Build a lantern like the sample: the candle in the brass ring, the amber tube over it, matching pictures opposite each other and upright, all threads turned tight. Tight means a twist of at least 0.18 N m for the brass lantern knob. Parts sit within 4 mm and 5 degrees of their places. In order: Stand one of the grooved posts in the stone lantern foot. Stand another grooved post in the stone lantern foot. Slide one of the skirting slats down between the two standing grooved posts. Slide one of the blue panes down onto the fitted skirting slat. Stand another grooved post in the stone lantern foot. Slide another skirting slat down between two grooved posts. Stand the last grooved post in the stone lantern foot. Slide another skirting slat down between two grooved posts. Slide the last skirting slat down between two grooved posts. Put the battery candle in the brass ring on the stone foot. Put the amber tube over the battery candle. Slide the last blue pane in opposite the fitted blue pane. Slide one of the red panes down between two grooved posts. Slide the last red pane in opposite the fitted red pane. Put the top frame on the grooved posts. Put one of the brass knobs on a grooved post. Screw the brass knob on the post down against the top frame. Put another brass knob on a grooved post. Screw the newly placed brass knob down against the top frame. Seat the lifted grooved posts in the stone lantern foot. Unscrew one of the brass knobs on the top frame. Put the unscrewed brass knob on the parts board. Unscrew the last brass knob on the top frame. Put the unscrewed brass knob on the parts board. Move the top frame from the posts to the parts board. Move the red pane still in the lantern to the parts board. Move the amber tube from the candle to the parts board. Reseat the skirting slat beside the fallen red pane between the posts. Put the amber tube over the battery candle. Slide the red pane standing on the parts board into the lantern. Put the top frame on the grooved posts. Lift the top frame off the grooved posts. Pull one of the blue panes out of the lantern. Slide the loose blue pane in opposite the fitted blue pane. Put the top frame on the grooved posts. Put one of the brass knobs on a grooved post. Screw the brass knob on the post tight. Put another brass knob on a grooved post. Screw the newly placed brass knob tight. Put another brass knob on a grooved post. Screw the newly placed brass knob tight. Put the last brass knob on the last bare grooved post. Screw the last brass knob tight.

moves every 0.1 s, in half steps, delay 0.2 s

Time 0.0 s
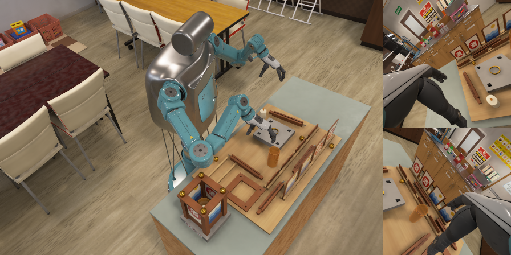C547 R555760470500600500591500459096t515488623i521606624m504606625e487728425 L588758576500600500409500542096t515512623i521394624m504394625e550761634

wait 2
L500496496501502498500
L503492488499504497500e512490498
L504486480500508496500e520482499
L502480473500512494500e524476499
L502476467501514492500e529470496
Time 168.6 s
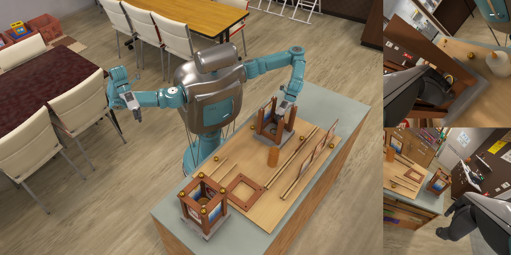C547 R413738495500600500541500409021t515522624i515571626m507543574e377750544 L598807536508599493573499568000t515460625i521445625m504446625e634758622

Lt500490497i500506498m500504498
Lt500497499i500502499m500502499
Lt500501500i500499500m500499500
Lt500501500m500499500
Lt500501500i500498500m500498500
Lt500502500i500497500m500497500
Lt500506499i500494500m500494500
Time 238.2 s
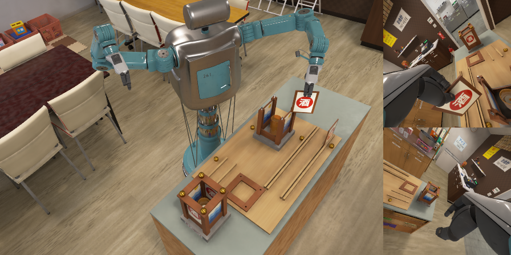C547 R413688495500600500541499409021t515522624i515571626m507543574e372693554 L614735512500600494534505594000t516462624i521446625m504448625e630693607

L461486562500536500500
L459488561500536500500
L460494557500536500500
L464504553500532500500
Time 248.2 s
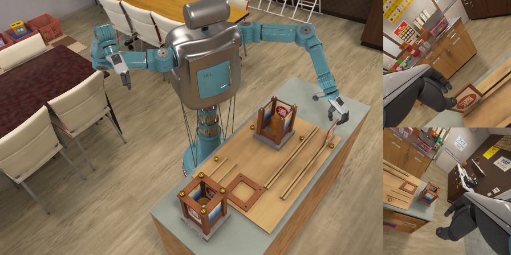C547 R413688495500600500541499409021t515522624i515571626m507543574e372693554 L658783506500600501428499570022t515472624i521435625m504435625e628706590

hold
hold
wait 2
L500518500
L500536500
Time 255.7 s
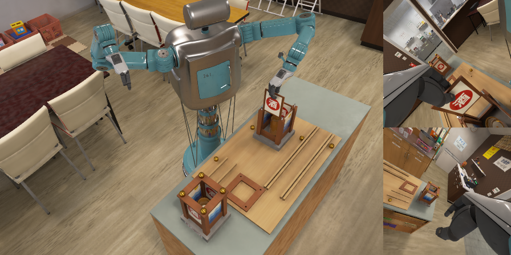C547 R413688495500600500541499409021t515522624i515571626m507543574e372693554 L578737514498600496577504564000t516462624i522447625m505448626e628692594

L501498498498498499500
L501502498
L500504500500498500500
L500504500
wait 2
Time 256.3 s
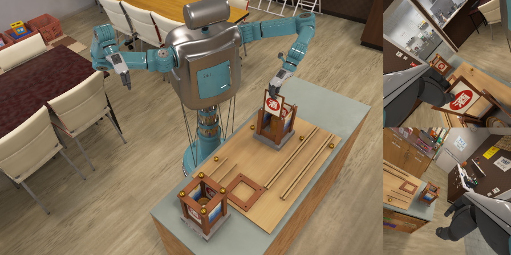C547 R413688495500600500541499409021t515522624i515571626m507543574e372693554 L578737513498600495576505565000t516462624i522447625m505448626e628692594

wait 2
L499502502
L499504502
L499508502
L500510500
L502508501
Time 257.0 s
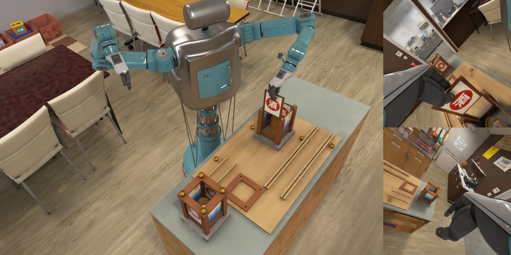C547 R413688495500600500541499409021t515522624i515571626m507543574e372693554 L578738513498600496576505565000t516462624i522447625m505448626e628692594

hold
L500500500
hold
hold
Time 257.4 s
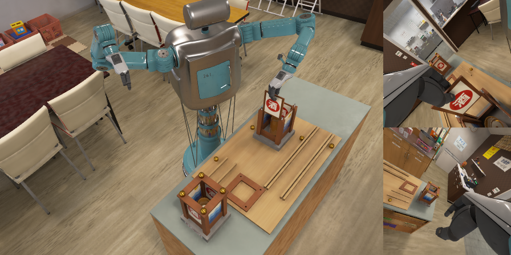C547 R413688495500600500541499409021t515522624i515571626m507543574e372693554 L578739514498600496576504565000t516462624i522447625m505448626e628693594

L500530500
L500560500
L500578500e501522496
L500580500
L500582500
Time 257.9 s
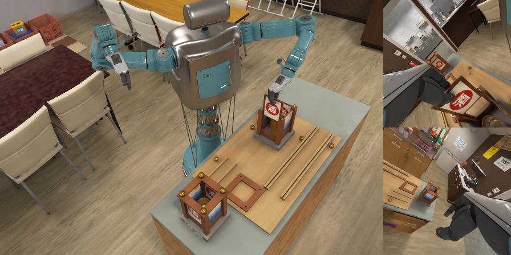C547 R413688495500600500541499409021t515522624i515571626m507543574e372693554 L578748513498600496576504565000t516462624i522447625m505448626e629696594

L500582500
L500568500
L500554500
L500542500
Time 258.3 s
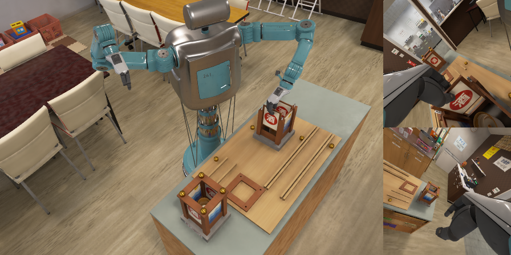C547 R413688495500600500541499409021t515522624i515571626m507543574e372693554 L578765513498600496576504565000t516462624i522447625m505448626e629702592

L500534500e498508493
L500520500
hold
hold
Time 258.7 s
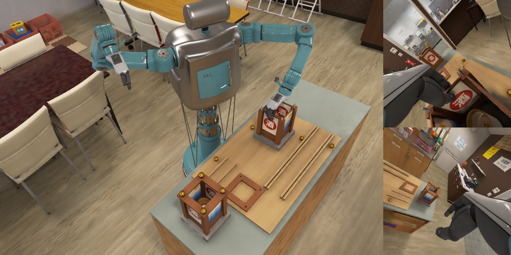C547 R413688495500600500541499409021t515522624i515571626m507543574e372693554 L578774513498600496576504565000t516462624i522447625m505448626e629705591

Lt499487495i499507497m500507496
Lt500496499i499502499m500502499
Lt500501500i500499500m500499500
Lt500501500i500499500m500499500
Lt500502500i501498500m500498500
Lt500502500i500498500m500498500
Lt500505500i500494500m500493500
Lt500507500i500492500m500489500
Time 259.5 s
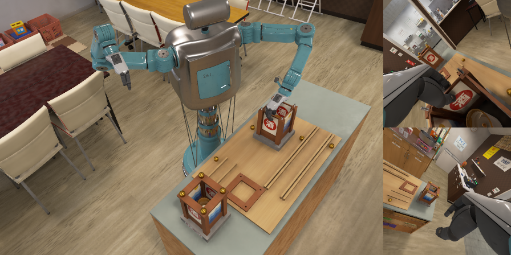C547 R413688495500600500541499409021t515522624i515571626m507543574e372693554 L578774513498600496576504565005t516465625i522445625m505446626e629705591

Lt499505500i499493500m500491499
hold
hold
hold
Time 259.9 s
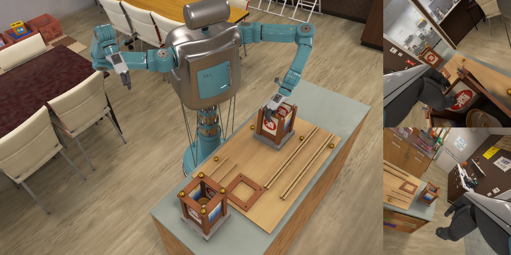C547 R413688495500600500541499409021t515522624i515571626m507543574e372693554 L578774513498600496576504565019t515471625i522437625m505436625e629705591

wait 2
Rt500499500i500502500m500501501
Rt499492501i501510501m499501509
Rt499480502i500522501m498513534
Rt500471500i504527500m496543548
Rt501474497i504521498m498558539
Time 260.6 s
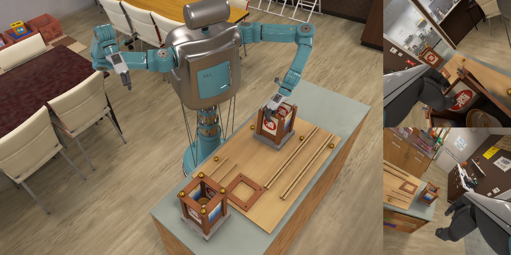C547 R413688495500600500541499409028t515518625i516577626m506543580e372693554 L578774513498600496576505565021t515471625i521436625m505435625e629705591

Ri505514497m500544518
Rt500493498m501524502
Rm501512499
hold
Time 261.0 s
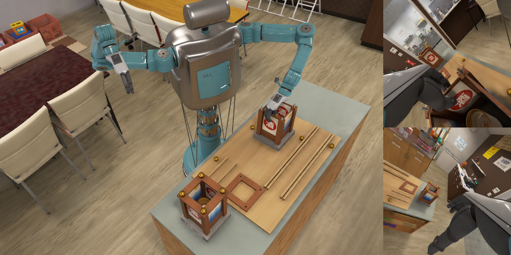C547 R413688495500600500541499409096t515489623i520604625m504597626e372693554 L578774513498600496576505565021t515471625i521436625m505435625e629705591

Rm500504500
R513514494500498500500t500505501i500490501m500491500 L500482500500498500500
R536538484500496500500t500511501i500485501m500487500 L501452503
R555558474500494500500t500513501i500485501m500488500 L512438509500490500500
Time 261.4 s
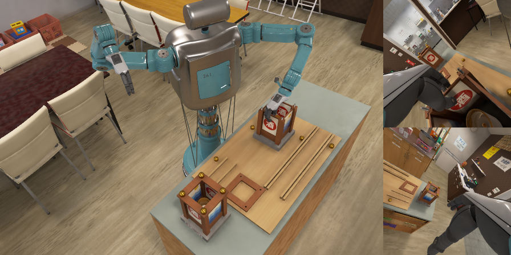C547 R414688495500600500541499409096t515488623i521606624m504606625e372693554 L578774513498600496576504565021t515471625i521436625m505435625e629705591

R567572471500494500500t500513500i500488500m500488500 L529450520502476501500
R573578468500494500500t500512500i500488500m500488500 L540464529502464501500
R575578467500492500500t500512500i500488500m500488500 L543470532502462501500
R575578467498492499500t500511500i500495500m500494500 L542472529502462501500e504486560
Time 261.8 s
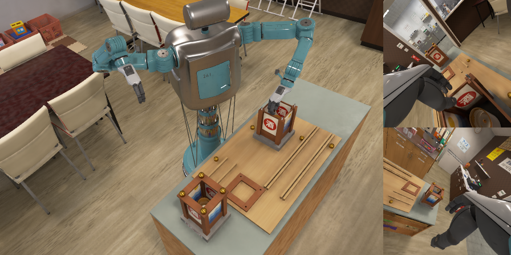C547 R426702490500600500545500411070t515503624i521587625m504590625e372695552 L582763516498600496567504574021t515471625i521436625m505435625e630701596

R573580466498492499500t500504500i500496500m500495500 L542472529503462499500
R573580466499492497500t500503500m500496500 L542472529503462499500
R573578466499494497500t500501500m500499500 L544474530502462501500
R573578466498494499500t500509499i500494499m500498499 L544474530502462501500
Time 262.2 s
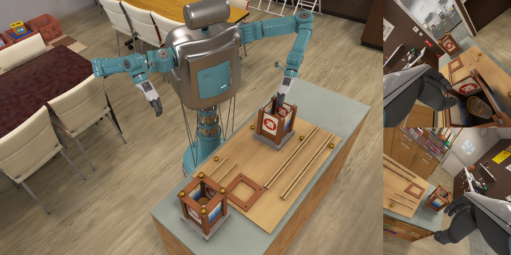C547 R442719482500600500550500413051t515514624i521578625m504580625e373696544 L591756523499600497543503590021t515471625i521436625m505435625e631699610

R575578467500492500500t500501500i500499500m499500500 L542472529502462501500
R575578467500492500500t500508499i500495499m500496499 L542472529502462501500
R573578466498492499500t500498501i500503501m500499501 L544472530502462501500
R573578466498494499500t500498500 L543474532503462499500
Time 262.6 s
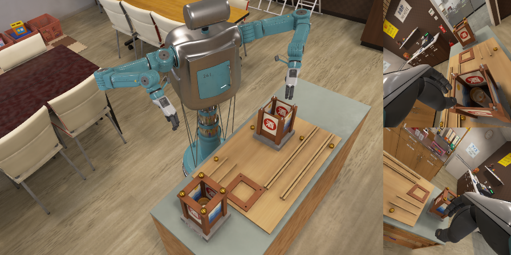C547 R458735475501600500554500416044t515518624i521575625m504578625e378703528 L600750529499600497516503599021t515471625i521436625m505435625e631701621

R573578466498494499500 L541472531503462499500
R573580466498492499500t500498500i500501500 L542472529504462501500
R573580466498492499500e557554454 L545472528502462501500
R573580466498494499500 L542474529503464499500
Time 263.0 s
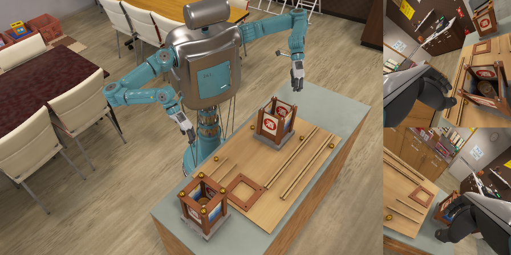C547 R473752468501600500559499419046t515517624i521577626m504577626e389715514 L609744536500600499488501599021t515471625i521436625m505435625e629703629

R573576466498494499500 L540474529503466499500
R571578466500492500500 L530482522502472501500
R571578466498492499500 L515490510
R571580466498492499500
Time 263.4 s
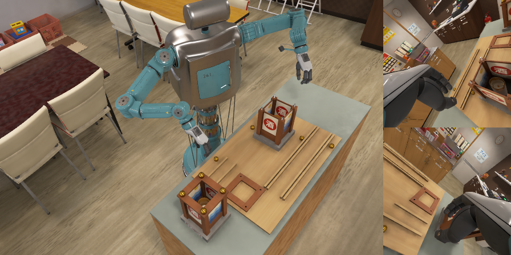C547 R489769461501600499563499422046t515516624i521577626m504577626e402728504 L618739542500600500462500593021t515471625i521436625m505435625e628704634

R571580466498494499500 L500500500
R571578466498494499500
R573578466498492499500
R569578467498492499500
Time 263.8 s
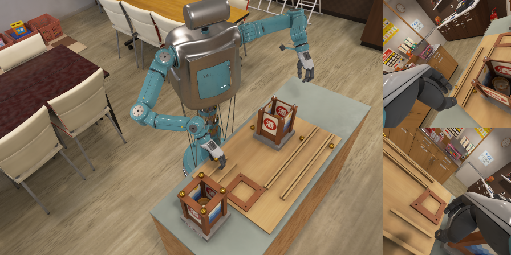C547 R505786454501600499567498426046t515516624i521577626m504577626e418738500 L619738543500600500459500591021t515471625i521436625m505435625e628705635

R562578468498494499500
R546576475e568520501
R527570485498498499500
R510550491
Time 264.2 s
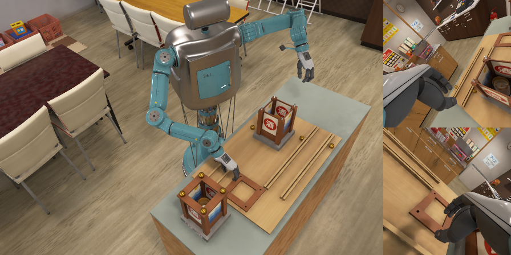C547 R519803448501600499571498430046t515516624i521577626m504577626e435746498 L619738543500600500460500591021t515471625i521436625m505435625e628705635

R501526496
hold
hold
hold
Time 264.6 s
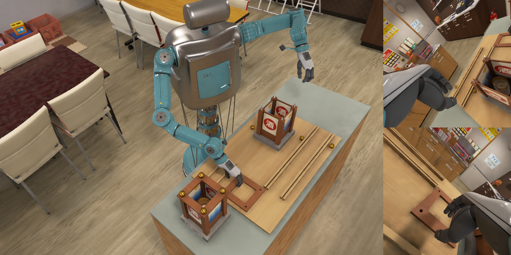C547 R522812447502600498572498430046t515516624i521577626m504577626e442749500 L619738543500600500460500591021t515471625i521436625m505435625e628704635

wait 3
R498518499
R498534499
R500542500
R502538501
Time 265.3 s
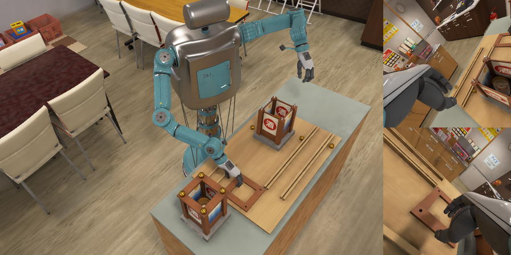C547 R522813447502600498571497430046t515516624i521577626m504577626e442749500 L619738543500600500460500591021t515471625i521436625m505435625e628704635

R500524500
hold
hold
Rt500503500i500496500m500497500
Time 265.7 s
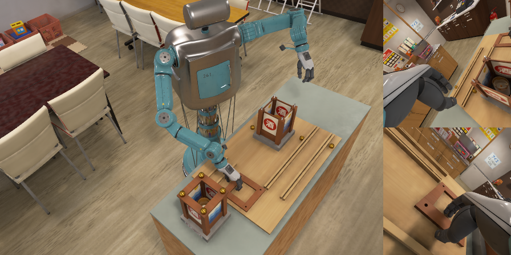C547 R522820447502600498572498430047t515516624i521577626m504577626e445751502 L619738543500600500460500591021t515471625i521436625m505435625e628704635

Rt500505500i500494500m500495500
Ri500494500m500494500
Rt500505500i500494500m500494500
Rt500505500i500494500m500494500
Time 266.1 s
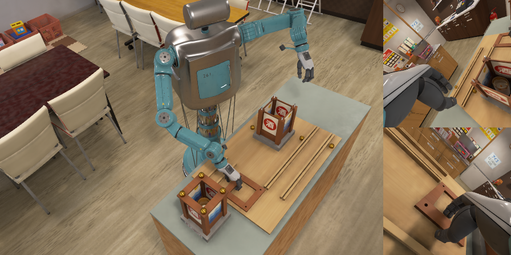C547 R522820447502600498572498430042t515517625i521573626m504574626e445751502 L619738543500600500460500591021t515471625i521436625m505435625e628704635

Rt500506500i500494500m500494500
Ri500493500m500494500
Rt500507500i500493500m500494500
R501504498t500508500i500493500m500494500
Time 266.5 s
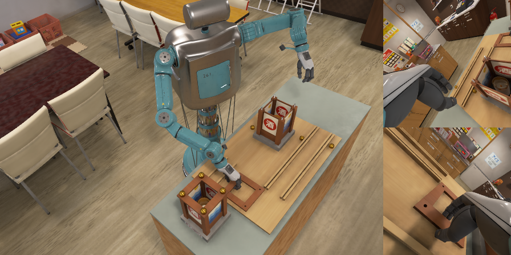C547 R522820447502600499572498430034t515517625i521566626m504567626e445751502 L619738543500600500460500591021t515471625i521436625m505435625e628704635

Rt500503499i500499499m500494499
Rt501514497i500493497m500497498
Rt502524494i500487495m500495497
Rt503533491i499483494m500493496
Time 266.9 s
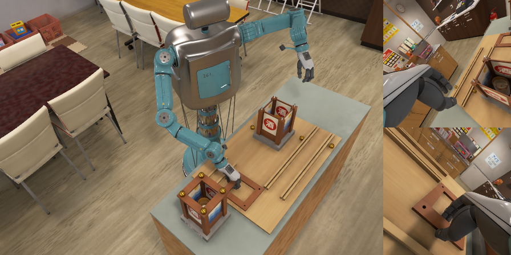C547 R522820447502600499572498430029t515518625i521562626m504561626e445751501 L619738543500600500460500591021t515471625i521436625m505435625e628704635

Rt503531491
Ri499483494
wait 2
R500484500
R500468500
R501458498
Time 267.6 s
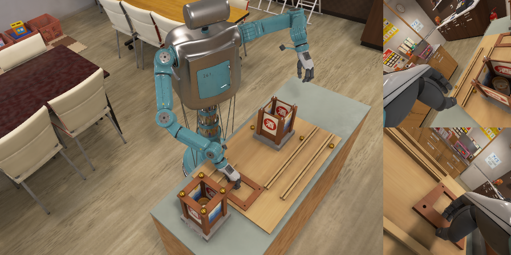C547 R522820447502600499572498430026t515520624i522561626m504562625e445751502 L619738543500600500460500591021t515471625i521436625m505435625e628704635

R500460500
R500474500t502528492i498481492m501491496
hold
hold
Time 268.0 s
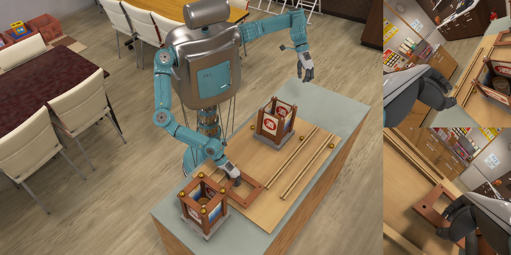C547 R522813447502600498571498430026t515521624i522562626m504563625e442749500 L619738543500600500460500591021t515471625i521436625m505435625e628704635

hold
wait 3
R507468509500488500500
R516436519500476500500
R521418523500468500500
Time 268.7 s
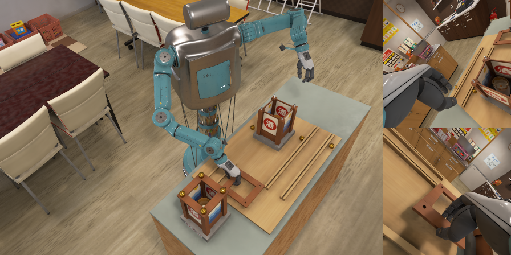C547 R522812447502600498572498430026t515521624i521562626m505562625e442749500 L619738543500600500460500591021t515471625i521436625m505435625e628704635

R523416528501466498500e490458477
R525416529501464498500
R528418533503464499500
R531422536503464499500
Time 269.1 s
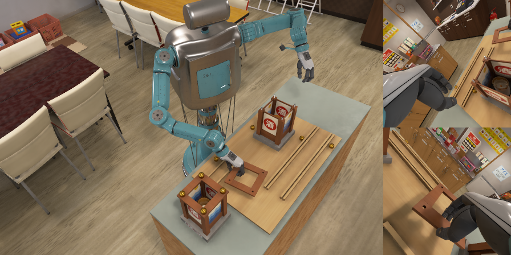C547 R525799451502600499583498444026t515521624i521562626m505562625e439742496 L619738543500600500460500591021t515471625i521436625m505435625e628704635

R534426539500464500500
R535432542500464500500
R536436544503464499500
R540440546503464499500
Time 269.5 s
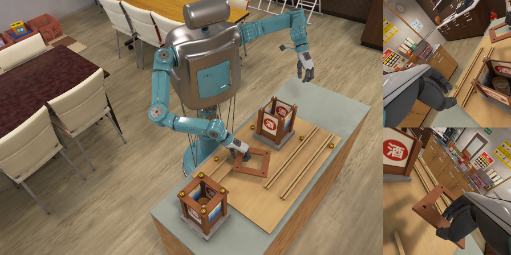C547 R532780459503600500596497471026t515521624i521562626m505562625e441735493 L619738543500600500460500591021t515471625i521436625m505435625e628704635

R543444549501464498500
R544452552500464500500
R547456555500464500500
R552462559501464498500
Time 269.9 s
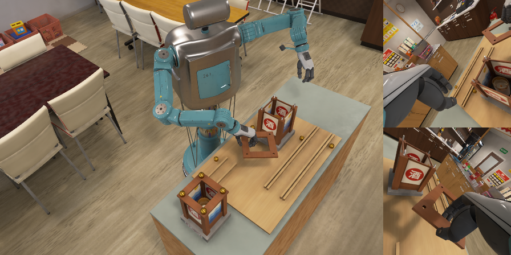C547 R540767469503600501600497498026t515521624i521562626m505562625e449730491 L619738543500600500460500591021t515471625i521436625m505435625e628704635

R554468564503464499500
R557476568503464499500
R560482571501464498500
R561484574501464498500t504528492e571482517
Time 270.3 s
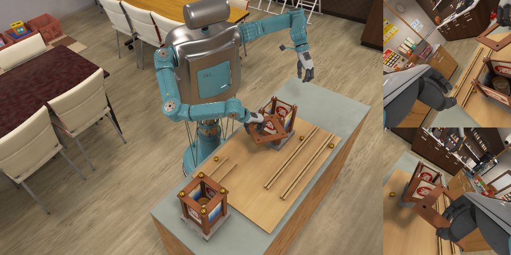C547 R551759482503600503597497524026t515521624i521562626m505562625e460727491 L619738543500600500460500591021t515471625i521436625m505435625e628704635

R563484576500466500500
R563486574500466500500
R563488574501464498500e580474536
R557496568501468498500e568468535
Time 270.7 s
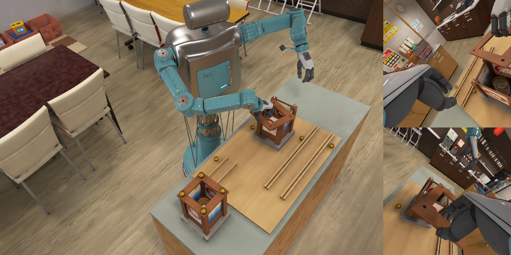C547 R563755495503600504589496546026t515521624i521562626m505562625e476723495 L619738543500600500460500591021t515471625i521436625m505435625e628704635

R546508557501474498500e560470532
R530524538501482498500e538484524
R515536517500490500500e520496514
R505528504
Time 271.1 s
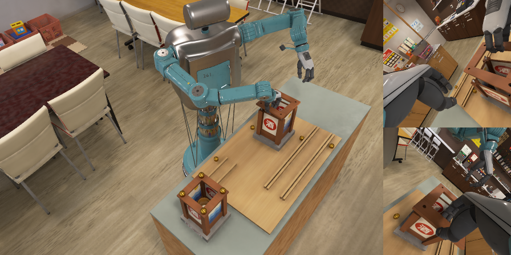C547 R576754512502600505573495568026t515521624i521562626m505562625e491717502 L619738543500600500460500591021t515471625i521436625m505435625e628704635

hold
hold
hold
hold
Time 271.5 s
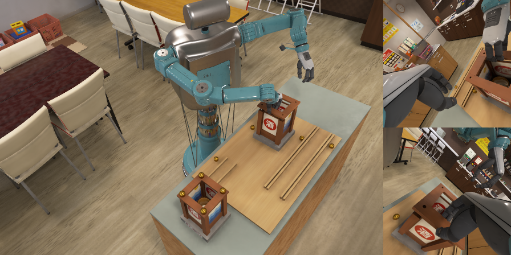C547 R578760514501600505570496571026t515521624i521562626m505562625e494717505 L619738543500600500460500591021t515471625i521436625m505435625e628704635

R500500500
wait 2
R502500501502498501500
R502502501503496499500e507492503
R502504501e506492500
R500504500e501494498
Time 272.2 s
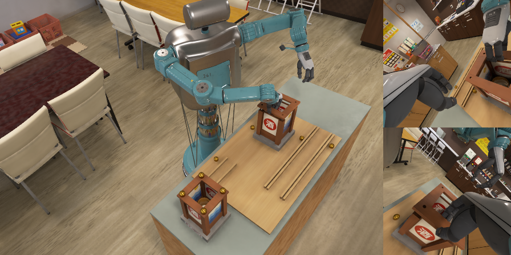C547 R578760514501600506569495572026t515521624i521562626m505562625e494717505 L619738543500600500460500591021t515471625i521436625m505435625e628704635

hold
R500500500
hold
hold
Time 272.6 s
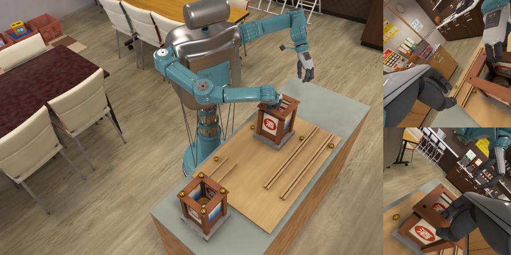C547 R579760514502600506569495572026t515521624i521562626m505562625e494716505 L619738543500600500460500591021t515471625i521436625m505435625e628704635

R500500500
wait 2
R500502500
R500506500
R500510500e501494498
R500510500e501492498
hold
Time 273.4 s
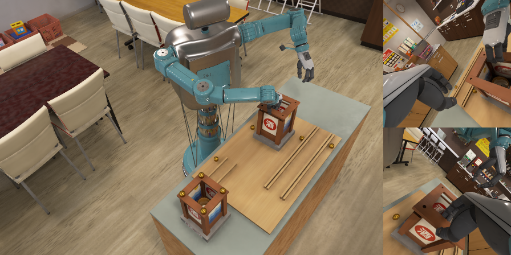C547 R579762514502600506569495572026t515521624i521562626m505562625e494716505 L619738543500600500460500591021t515471625i521436625m505435625e628704635

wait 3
R500500500
hold
hold
R500514500
R500528500
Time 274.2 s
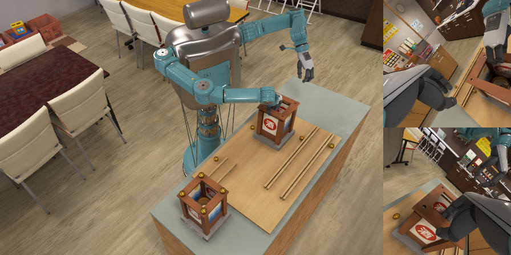C547 R579763514502600506569495572026t515521624i521562626m505562625e494715505 L619738543500600500460500591021t515471625i521436625m505435625e628704635

R500522500
hold
Rt502528492
hold
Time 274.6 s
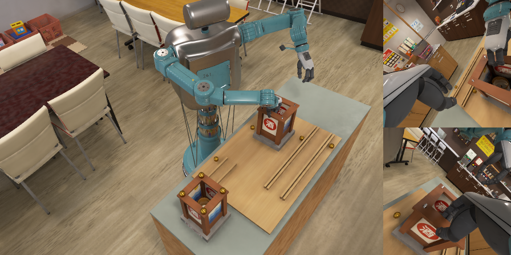C547 R579766514502600506569494572026t515521624i521562626m505562625e494717505 L619738543500600500460500591021t515471625i521436625m505435625e628704635

R500502500t501521495i500485495m500494498
Rt500507499i500495499m500498499
Rt500499500i500501500m500501500
Rt500499500i499501500m500501500
Rt500499500i499502500m500502500
Rt500498500i500502500m500502500
Rt500496500i500507500m500507500
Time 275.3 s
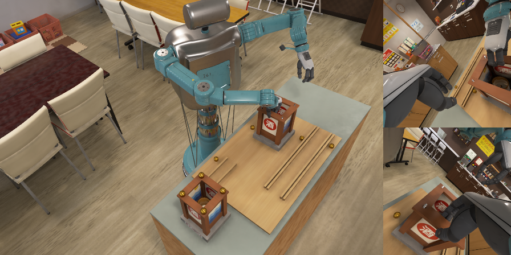C547 R579766514502600506569495572030t515519624i521563626m505564625e494717505 L619738543500600500460500591021t515471625i521436625m505435625e628704635

Rt500492499i500514499m500512500
Rt500496500i500512499
Rt501500500
Rt500504500
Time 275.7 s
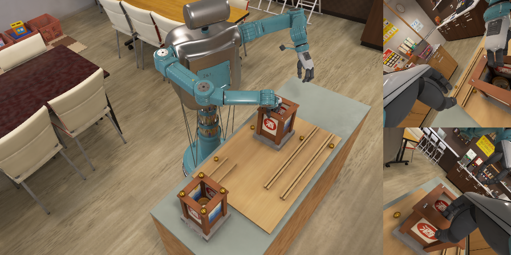C547 R579767514502600506569494572041t515515624i521570626m505570625e494717505 L619738543500600500460500591021t515471625i521436625m505435625e628704635

hold
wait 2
Ri500499500 Lt500501500i500497501
Lt500509502i501487503m500493502
Lt500524502i502475502m500480503
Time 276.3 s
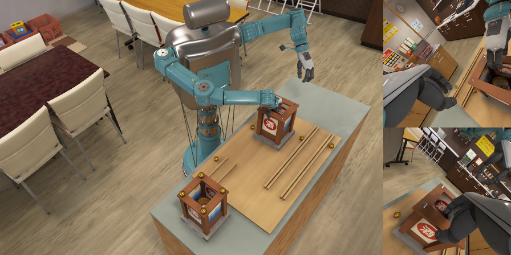C547 R579766514502600506569494572046t515516624i521578625m505577625e494717505 L619738543500600500460500591021t515471625i521436625m505435625e628704635

Lt500534500i502465499m501467502
Lt500532497m502467499
Li501483496m502477497
hold
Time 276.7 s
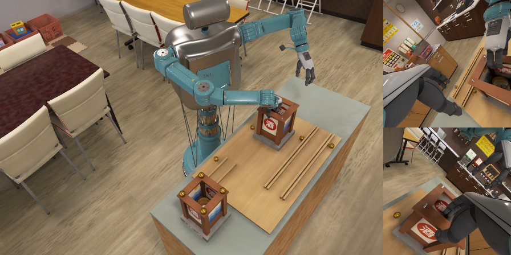C547 R579766514502600506569494572046t515516624i521577625m505577625e494717505 L619738543500600500460500591075t515498626i523405627m505410628e628704635

hold
hold
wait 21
R496468499 L480502503500514500500t501492501i501501500m500505500
R489440496499504502500 L461504506500530500500t501486501i501507500m500510500
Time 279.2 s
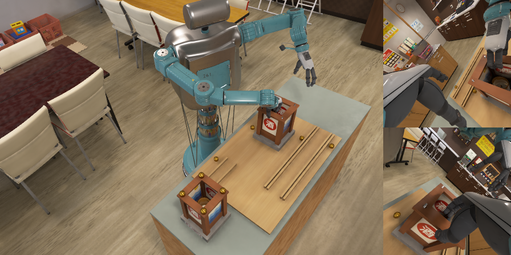C547 R579766514502600506569494572046t515516624i521577625m505577625e494717505 L619738543500600500460500591096t515512623i523399626m507394625e628704635

R463444485499518502500 L451504509500538500500t500485501i500508499m500512500
R432470476499532502500e403478434 L450502508500538500500t500488500m500512500
R415484469502538501500e382478434 L446502507500538500500t500488500i500507499m500512500
R413486470502538501500 L445502504500538500500t500487500i500511500m500512500
